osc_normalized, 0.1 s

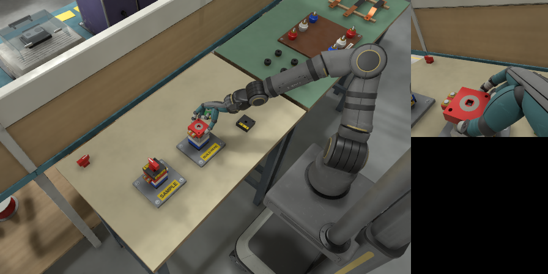R 469 187 102, -2 72 -69, 100 2 0, 32, tips 13 9 105, 13 67 105, 5 38 53. Base. Camera 19 648 950, 39 -42 -82, -72 -69 1

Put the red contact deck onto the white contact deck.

[0.001, 0.000, -0.035, 0.000, 0.000, 0.000, 0.59, 0.000, 0.000, 0.000, 0.000, 0.000, 0.000, 0.000, 0.000, 0.000, 0.000, 0.000, 0.000]
